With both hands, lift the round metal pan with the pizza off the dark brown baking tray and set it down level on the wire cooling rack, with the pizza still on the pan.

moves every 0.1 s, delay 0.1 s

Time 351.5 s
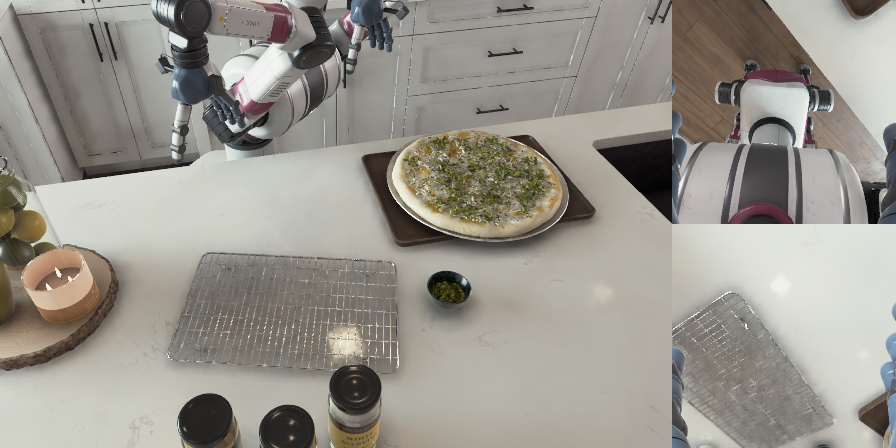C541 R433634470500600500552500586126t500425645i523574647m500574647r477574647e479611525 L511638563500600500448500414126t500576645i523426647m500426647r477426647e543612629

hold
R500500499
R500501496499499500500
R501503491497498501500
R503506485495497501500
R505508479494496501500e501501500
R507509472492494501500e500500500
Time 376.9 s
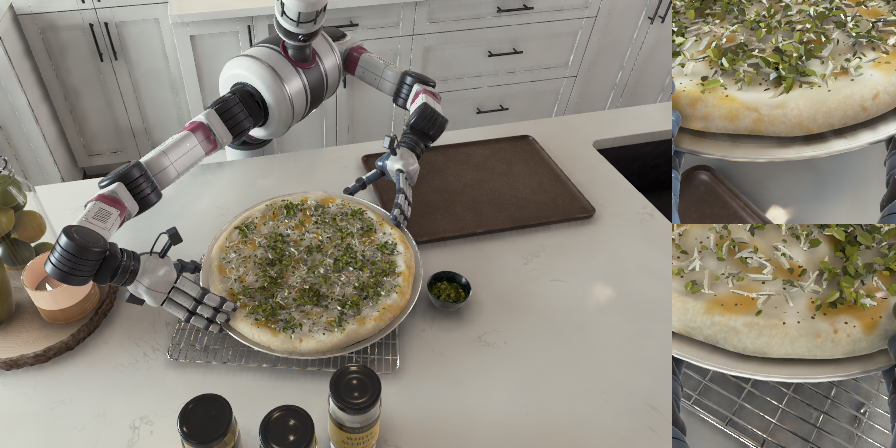C541 R437680412570566527547486413126t500425645i523574647m500574646r477574646e388669472 L512680469446543427425516565126t500576645i523426647m500426647r477426647e545677588

R499510500 L497515499
R500505501500499500500 L497511500
R501501501r500499501 L498506500500501500500
R501501500501499501500 L499506499502501501500
R501501500 L499507499
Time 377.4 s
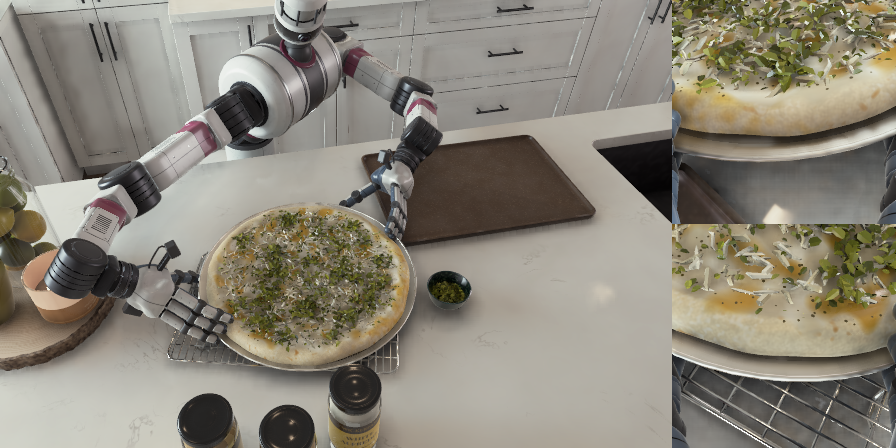C541 R436685412569567527547487413126t500425645i523574647m500574646r477574647e388670472 L510687469446543427425516565126t500576645i523426647m500425647r477424646e545681588

L500508499502501501500r500505502
R501501500 Lm500501500r500506502
Rt500499500 Lr500507502
Rr500498500 Lr500507503
Lr500508503
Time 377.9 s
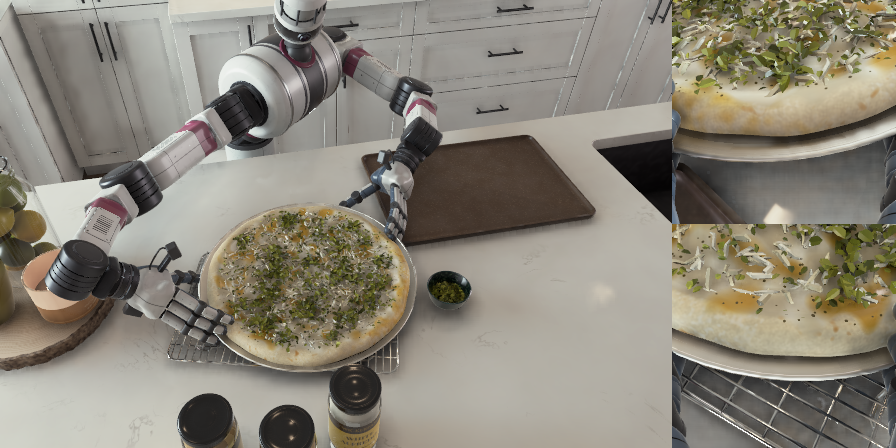C541 R436686412568567528547489412126t500425645i523574647m500574646r477575647e389669471 L510687469446543427426517565126t500576645i523426647m500425646r477423645e544681588

R501500500r500498500
Rm500499501 Lr500509503
Lr500509504
Rt500501501 Lm500502500r500509504
Lr500510504
hold
Rt500502500m500499500 Lm500501501r500511504
Lm500500501
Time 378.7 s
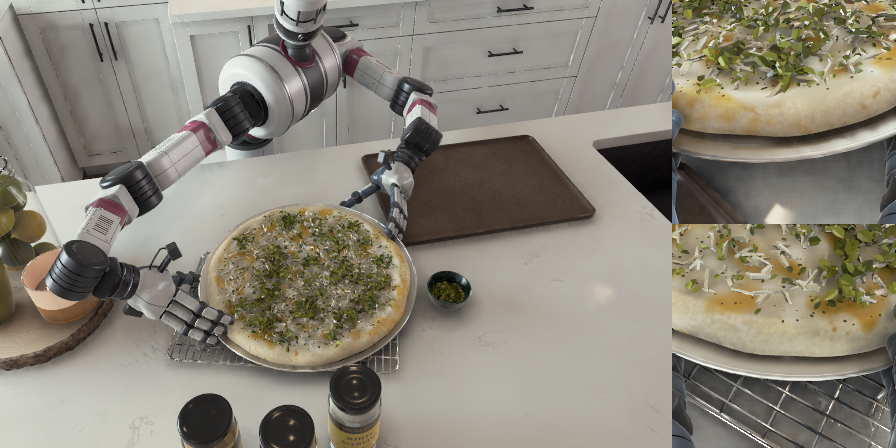C541 R436686412568567528547489413126t500423645i523574647m500574647r477574646e389669471 L510687469447543427426517565126t500576645i523426647m500427646r477424646e545681588

Rt500503500 Lr500511504
hold
Lr500512504
hold
Rt500504502
Rr500499501
Rt500505502 Lr500512505
Rt500505502m500500499 Lm500500499
hold
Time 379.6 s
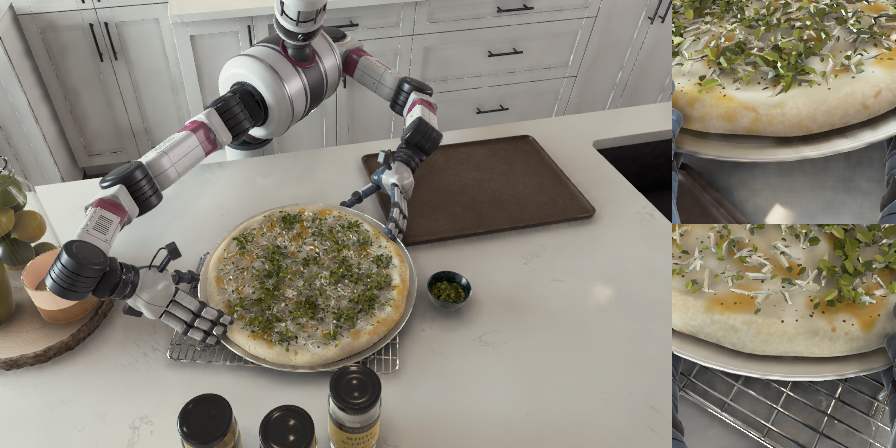C541 R436686412568567528547489413126t500423644i523574647m500573647r477574647e389669471 L510687469447543427426517565126t500576645i523426647m500426647r477425646e545681588

Rt500505502
Rm500501500 Lm500499500r500513504
Rt500505503
Rt500506503
Lr500513504
hold
Rr500498500
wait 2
Rt500506502
Lr500514504
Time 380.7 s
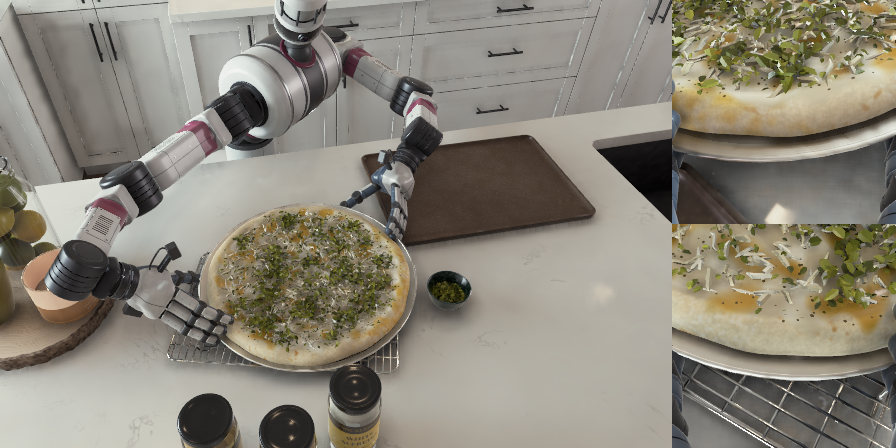C541 R436686412568567529548489413126t500424645i523574647m500575646r477574646e389669471 L510687469447543427426517565126t500576645i523426647m500425646r477426646e545681588

hold
Rr500498501
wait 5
Rr500497502 Lr500514505
hold
hold
Lr500514505
hold
Rt500506503
Rr500496501
hold
hold
Rt500506502r500497500
Lr500515505
hold
Rr500497501
hold
hold
Rr500497502
hold
hold
hold
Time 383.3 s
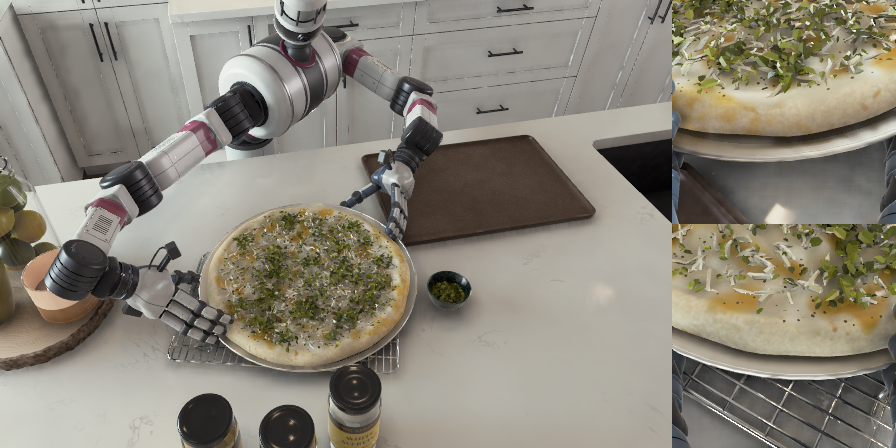C541 R436686412568567528548489413126t500425645i523574647m500575646r477574647e389669471 L511687469447543427426517565126t500576645i523426647m500425646r477426647e545681588

hold
Rt500505502
hold
hold
Rr500496501
hold
hold
hold
Lr500515504
hold
hold
Rt500505502r500497502
Rt500505501
Lr500515505
hold
hold
hold
Rt500504502r500496501
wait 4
Rr500497501
Rt500505503
hold
hold
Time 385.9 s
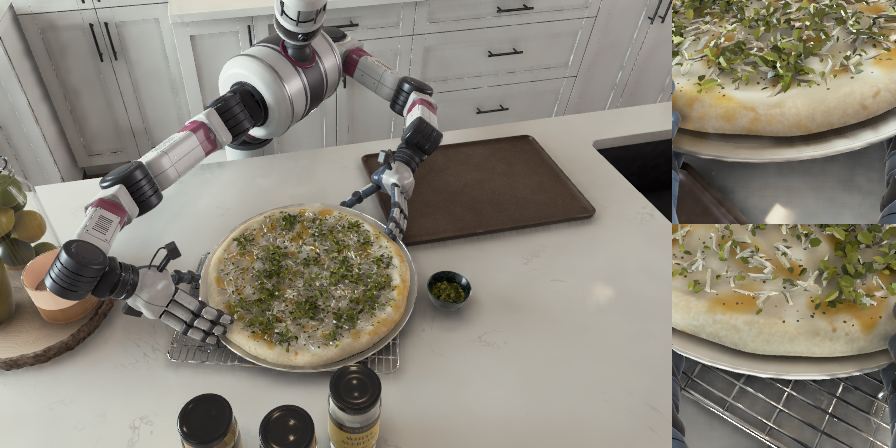C541 R436686412568567528547489413126t500424645i523574647m500575646r477574647e389669471 L511687469447543427426517565126t500576645i523426647m500425646r477426646e545681588

hold
hold
Rt500504501
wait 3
Rt500504501 Lr500515506
hold
Rr500498501
Lr500516505
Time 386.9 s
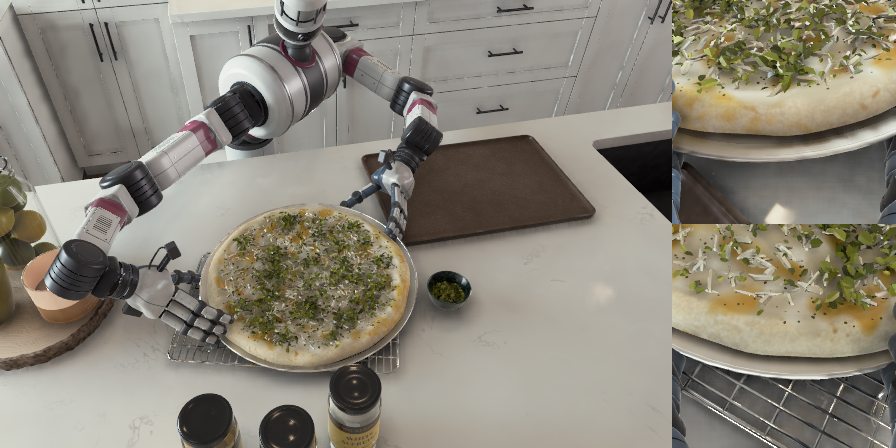C541 R436686412568567528548488413126t500425645i523574647m500575646r477574647e389669471 L511687469447543427426517564126t500576645i523426647m500425646r477426647e545681588

Rt500504502
Rr500497501
Lr500515504
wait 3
Rt500503502
hold
hold
Rt500503501 Lr500515504
hold
hold
R501500499500500500500 L499503501
R499500499499500501500t500504501 L500500502
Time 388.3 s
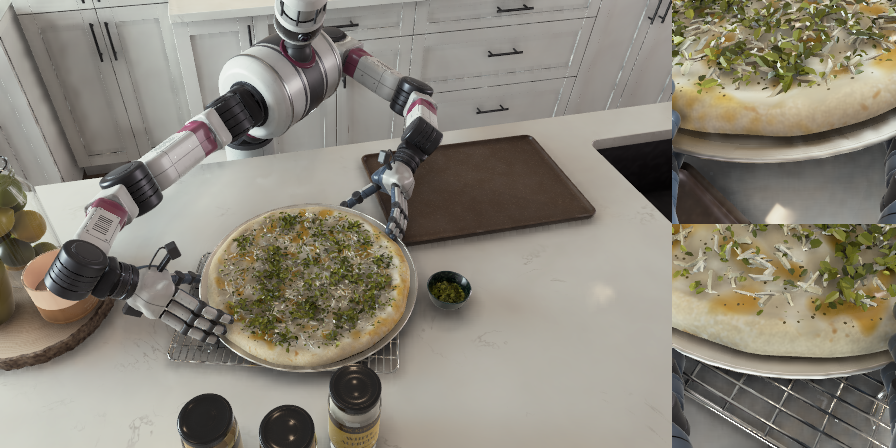C541 R436686412568567528548488413126t500424645i523574647m500575646r477574647e389669471 L511687469447543427426517564126t500576645i523426647m500425646r477426646e545681588

R497499498499500502500 L501498504
R495499498499500502500 L500497506502499502500r500513504
R496499498499500501500r500501500 L499497508502496501500
R496499498499500502500t500501500r500502499 L497496510501494501500r500503501
R495499499499501502500 L493497511500492501500r500499500
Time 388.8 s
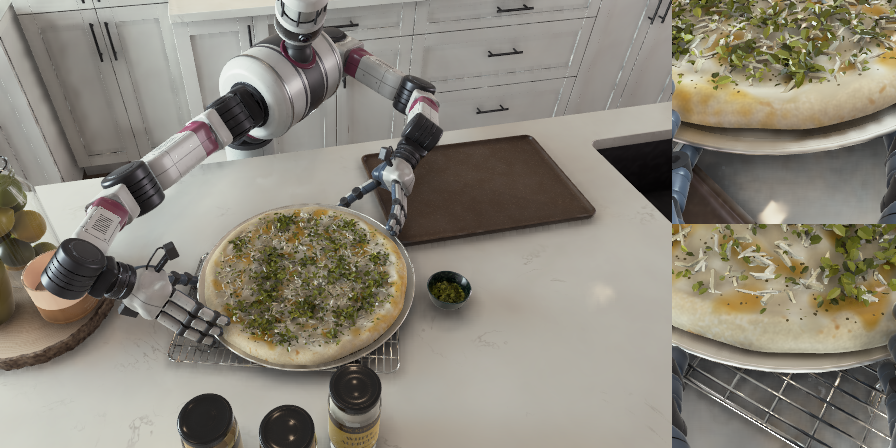C541 R434685411566570528548489413126t500427646i523574647m500575646r477572647e390668471 L511686471448544427424515563126t500576645i523426647m500425646r477437650e547680590

R495499499 L490499510500491501500r500495499
R495496499500502501500t500499500 L488502509501492501500r500494499
R498490500500504500500t500497499 L488504507501493501500r500491497
R502480500501508496500 L490504504500495500500r500492497
R504472499502510492500 L492504501500497500500
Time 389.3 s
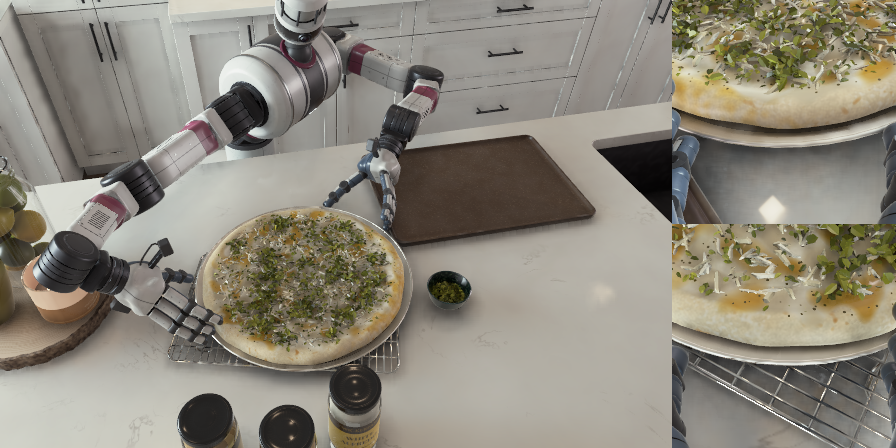C541 R432683410566571525545489412126t500426645i523574647m500575646r477574646e389667471 L505685476459544420415514551126t500576645i523426647m500425646r477432649e553676596

R508468496503511491500t500499500 L494505496500498500500r500496499
R512467494503511491500 L496504492
R515470492502510491500 L496502489
R515475491501509492500e504497499 L495501488
R512482492501507494500e504498499 L493501486
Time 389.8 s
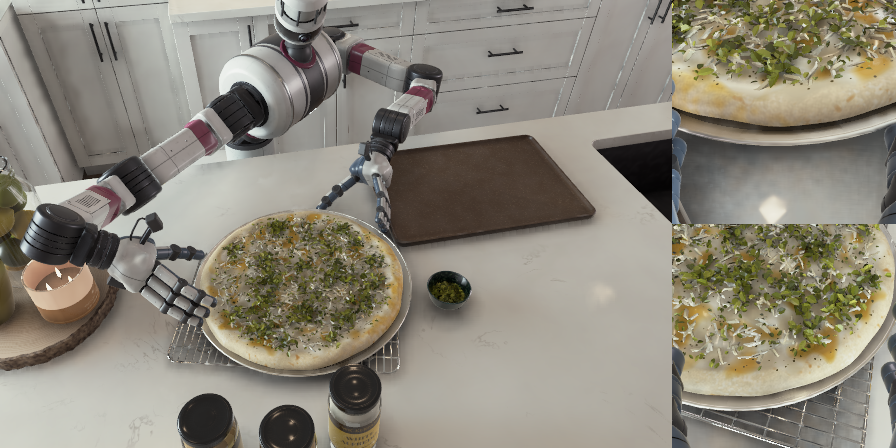C541 R437666408580559513525487404126t500424645i523574647m500575646r477574646e388666472 L502687473461544419414514549126t500576645i523426647m500425646r477425647e551675594

R510487494500505495500e502499499 L493501485
R508490495500503496500e501499500 L494500486
R506493496500503497500e501500500 L494500489
R504496497500502498500e499501500 L496500491t500498501
R502498498500501498500e499502499 L498500493r500501500
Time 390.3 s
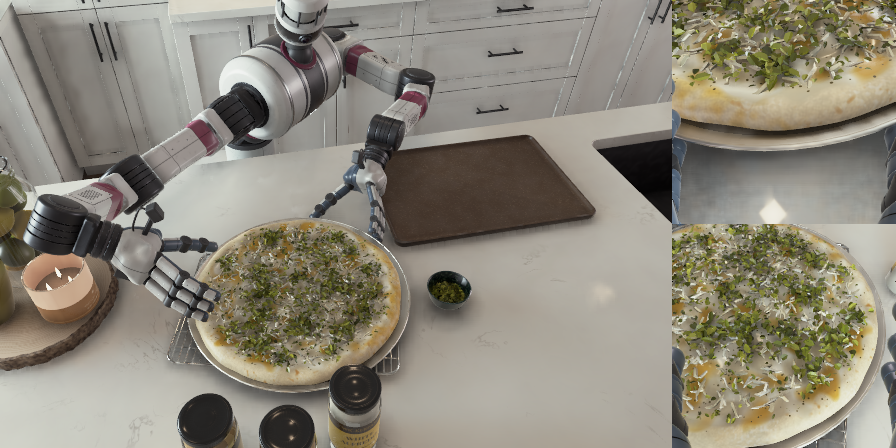C541 R442658405585552506515486402126t500424645i523574647m500575646r477574646e390665471 L499687467461544419414514549126t500577645i523426647m500425646r477425647e546675588

Re499501499 L498500496
R501501500 Lt500498501
Lr500501500
hold
hold
Lt500498500
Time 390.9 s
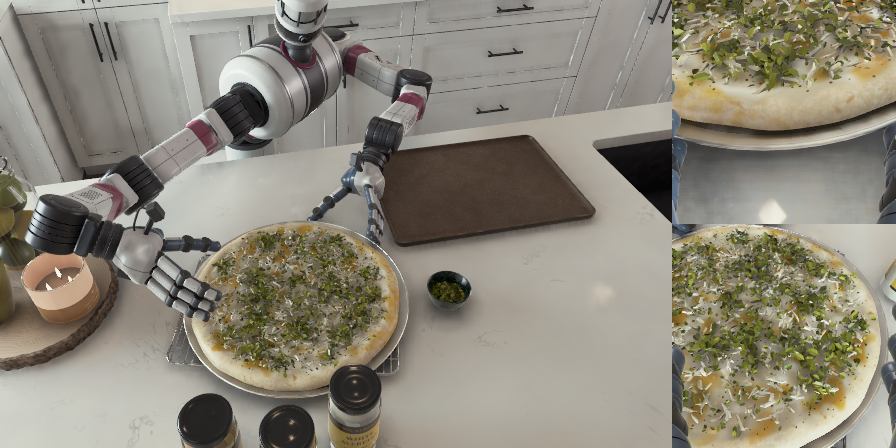C541 R443657404586550505514486402126t500424645i523574647m500575646r477574646e390666471 L498687465462544419414514549126t500576645i523426647m500425646r477426647e544675587

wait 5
Lt500499501
hold
hold
hold
Lt500500501
hold
Lt500501500
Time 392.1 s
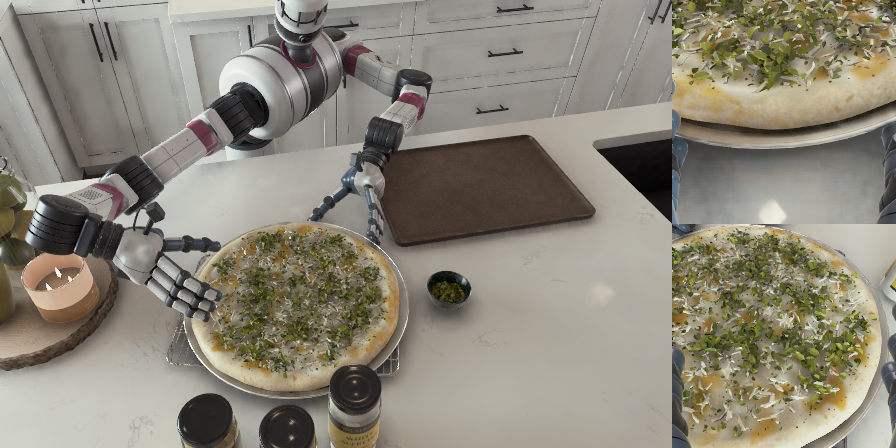C541 R443657404586550505514486402126t500424645i523574647m500575646r477574646e390666471 L498687465462544419414514548126t500575645i523426647m500425646r477426647e544675587

L500500500t500499500
hold
Lt500499499
Lt500500499
hold
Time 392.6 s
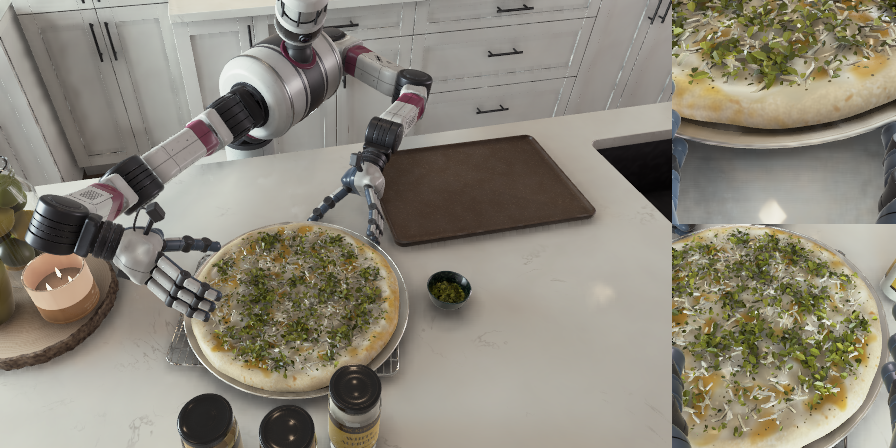C541 R443657404586550505514486402126t500424645i523574647m500575646r477574646e390666471 L498687465462544419414514548126t500575645i523426647m500425646r477426647e544675587

hold
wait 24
L501500503
L503498506
L504491508499500501500
L503483509497500501500
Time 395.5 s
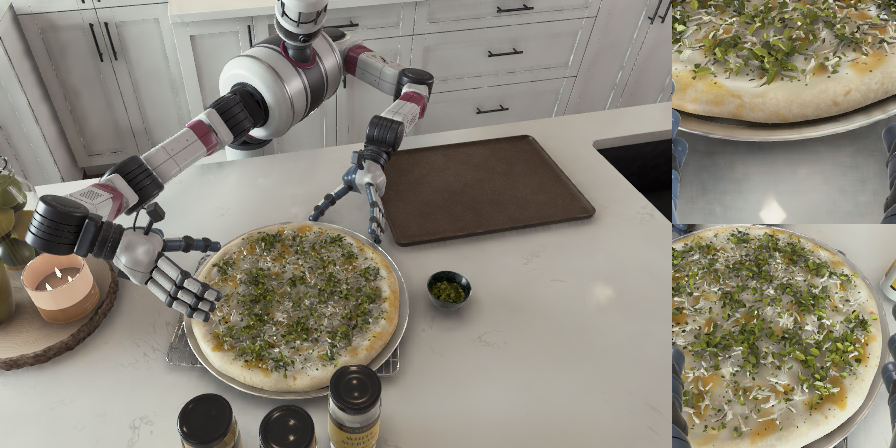C541 R443658404586550505514486402126t500424645i523574647m500575646r477574646e390666471 L499686466462544419414514548126t500575645i523426647m500425646r477426647e545674588

L502476508496499502500
L499472507496498502500
L496468507496497502500
L494465508496496502500
L492465511495495502500
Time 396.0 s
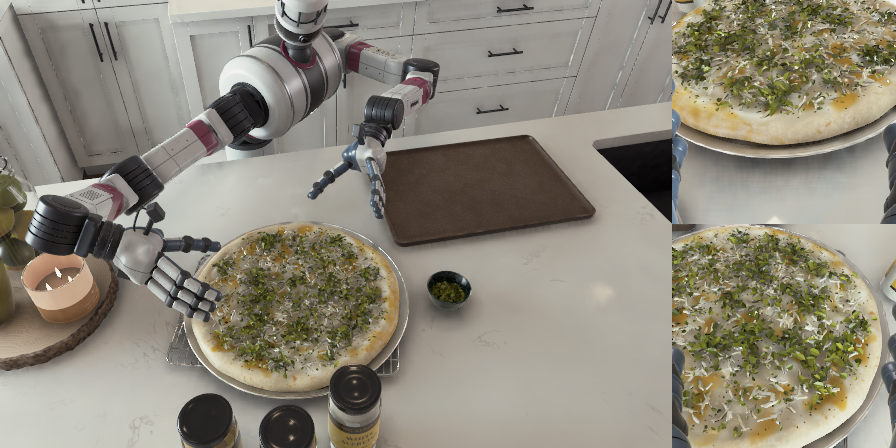C541 R443658404586550505514486402126t500424645i523574647m500575646r477574646e390666471 L499673470463537415412515545126t500575645i523426647m500425646r477426647e549669592

L490469513495493502500
L489480513496493502500
L490491511497494501500
L495497506498497501500
hold
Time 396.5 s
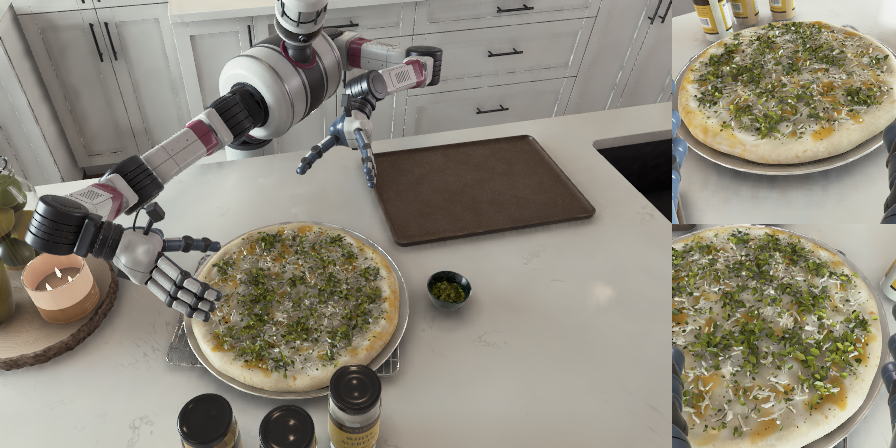C541 R443658404586550505514486402126t500424645i523574647m500575646r477574646e390666471 L494660477473529408407515532126t500575645i523426647m500425646r477427647e551661595

hold
hold
hold
hold
hold
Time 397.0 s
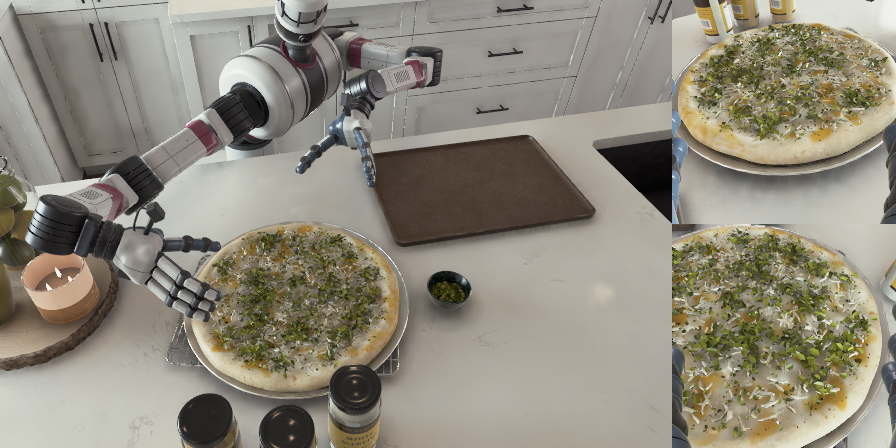C541 R443657404586550505514486402126t500424645i523574647m500575646r477574646e390666471 L494659477473528408407515532126t500575645i523426647m500425646r477427647e551661596

hold
hold
hold
hold
hold
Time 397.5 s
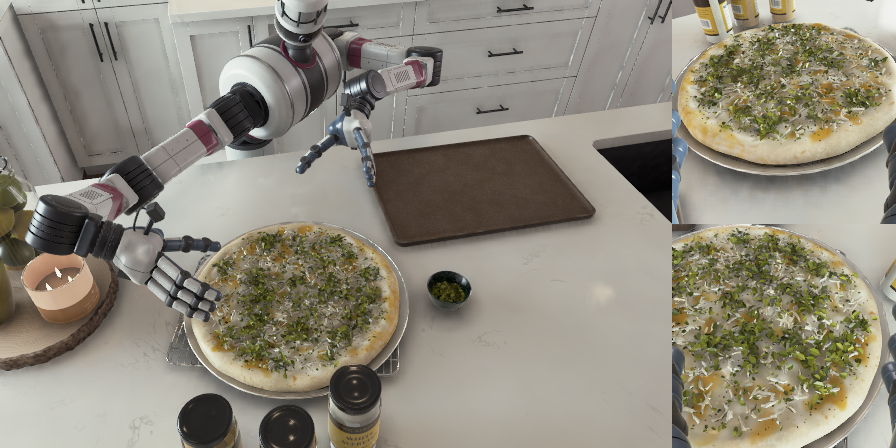C541 R443658404586550505514486402126t500424645i523574647m500575646r477574646e390666471 L494660477473528408407515532126t500575645i523426647m500425646r477427647e551661596

done
